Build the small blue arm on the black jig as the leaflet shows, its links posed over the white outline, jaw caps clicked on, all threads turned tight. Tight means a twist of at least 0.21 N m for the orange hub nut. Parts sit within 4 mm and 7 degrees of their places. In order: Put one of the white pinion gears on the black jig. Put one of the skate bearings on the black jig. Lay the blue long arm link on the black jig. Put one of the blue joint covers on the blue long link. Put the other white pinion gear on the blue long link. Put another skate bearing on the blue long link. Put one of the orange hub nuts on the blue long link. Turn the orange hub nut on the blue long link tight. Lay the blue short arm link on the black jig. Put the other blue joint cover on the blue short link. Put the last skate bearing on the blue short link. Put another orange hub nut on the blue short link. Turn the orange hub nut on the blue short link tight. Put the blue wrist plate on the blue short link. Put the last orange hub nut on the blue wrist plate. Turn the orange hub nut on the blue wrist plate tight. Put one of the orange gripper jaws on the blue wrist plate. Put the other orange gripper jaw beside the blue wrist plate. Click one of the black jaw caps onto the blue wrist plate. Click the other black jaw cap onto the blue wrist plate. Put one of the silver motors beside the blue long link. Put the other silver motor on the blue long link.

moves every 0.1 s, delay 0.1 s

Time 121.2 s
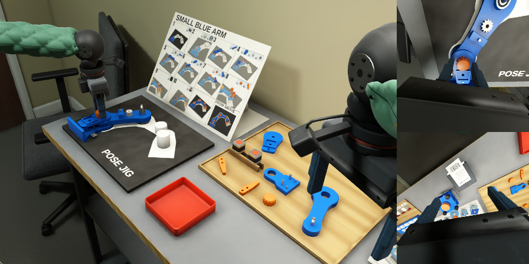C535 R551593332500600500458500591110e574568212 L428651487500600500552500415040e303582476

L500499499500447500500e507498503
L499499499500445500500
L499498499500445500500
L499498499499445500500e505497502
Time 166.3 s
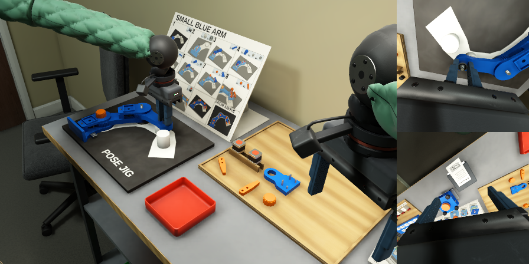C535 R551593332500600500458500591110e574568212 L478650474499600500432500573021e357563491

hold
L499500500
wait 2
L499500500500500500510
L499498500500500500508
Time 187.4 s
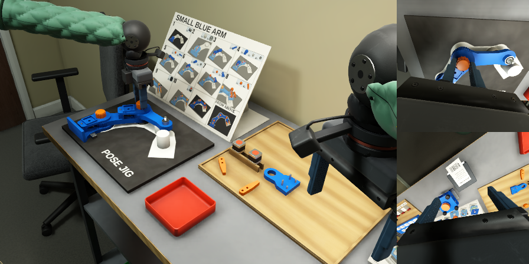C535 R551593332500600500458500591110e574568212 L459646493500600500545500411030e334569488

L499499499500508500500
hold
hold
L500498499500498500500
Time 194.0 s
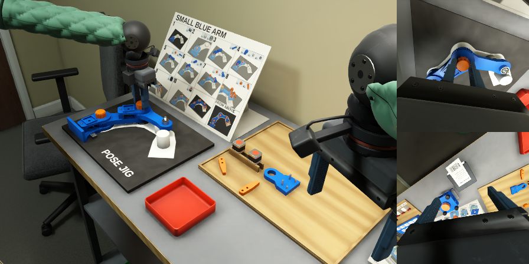C535 R551593332500600500458500591110e574568211 L459647493500600500564500423029e334569488

L499499499500528501500
L499499499500517500511e508499502
L499499499500509500500
hold
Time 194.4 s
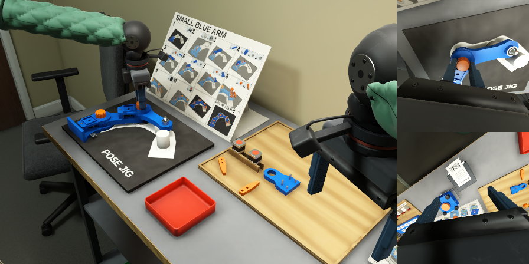C535 R551593332500600500458500591110e574568211 L459647493500600500531500405038e334569488

hold
L500498499500498500500
L500498499500487500500
L499498499500474500500
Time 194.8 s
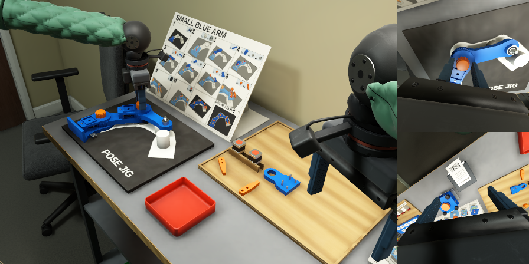C535 R551593332500600500458500591110e574568211 L459647493500600500534500406040e334569488

L499499499501460500500e505497501
L499499499501451500500
L500498500500447500500e505497501
L499498500500444499500
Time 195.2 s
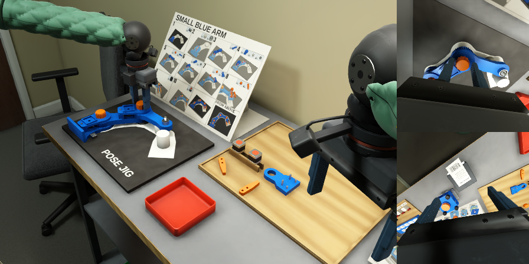C535 R551593332500600500458500591110e574568212 L459647493500600500583501445040e334569488

L499498499500446500500e506499502
L499499499500446500500
L500499499501446500500e509498502
L499499499500445500500e507496501
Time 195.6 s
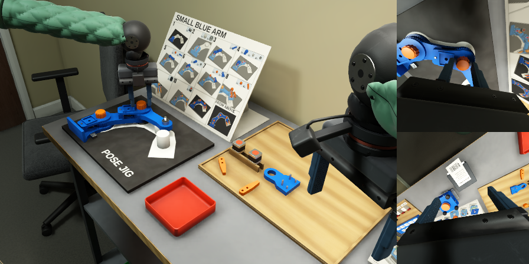C535 R551593332500600500458500591110e574568212 L459647493500600500597500524040e334568488

L500498499500445500500
L499498500500445500500e506497501
L499499499500445500500
L499498499500445500500e505497501
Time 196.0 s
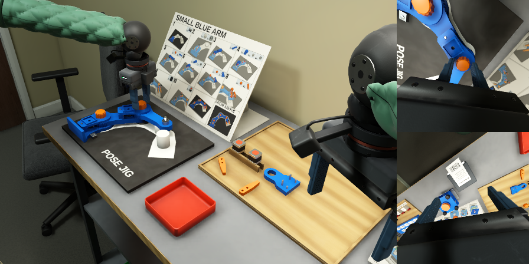C535 R551593332500600500458500591110e574568212 L459647493500600500546500589040e335567487

L499498499500446500500
L499498500500445500500e508499502
L499499500500445500500
L500499499501445500500e507498502
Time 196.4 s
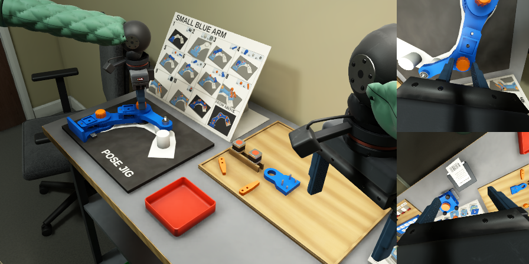C535 R551593332500600500458500591110e574568212 L459647493500600500476500597040e335566487

L499499499501445500500e507496501
L499498499500446499500
L499499499500445499500e506497501
L499499499500446500500
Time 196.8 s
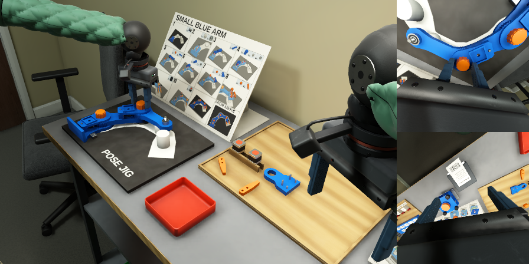C535 R551593332500600500458500591110e574568212 L459647493500600500407500538040e335565487

L500498499500445500500e508498502
L500498499500446500500e506496501
L499498500500453499500
L499499500501461500500
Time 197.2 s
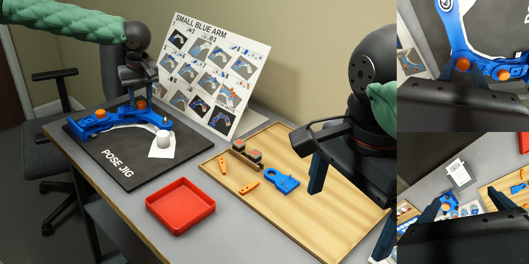C535 R551593332500600500458500591110e574568212 L459647493500600500409500458040e336564487

L499499499500472500500e508499502
L499499499500483500460
L499499499500491500500
L499499499500496500500
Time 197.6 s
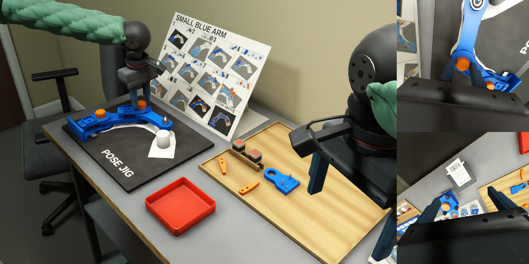C535 R551593332500600500458500591110e574568212 L459647493500600500431500428031e335563487

hold
hold
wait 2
L499499499500513500500
L499499499500527500500e507501502
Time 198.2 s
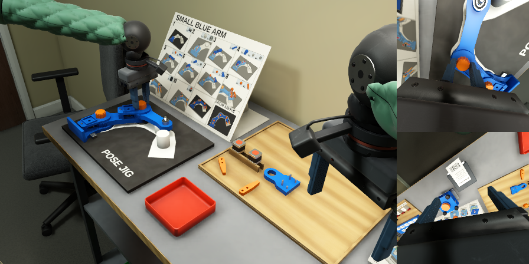C535 R551593332500600500458500591110e574568212 L459647493500600500433500426031e335563487

L499499499500541500500
L500499499500550500500e506501502
L499499499500555500500
L499499499500554500500e507502502
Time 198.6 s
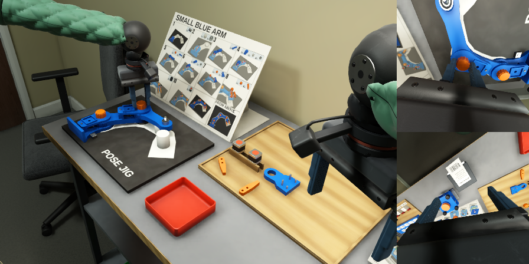C535 R551593332500600500458500591110e574568212 L459647493500600500403500475031e335564487

L499499499500555500500
L499499499500554500500e507502502
L499499499500556501500
L499499499500556500500e508502502
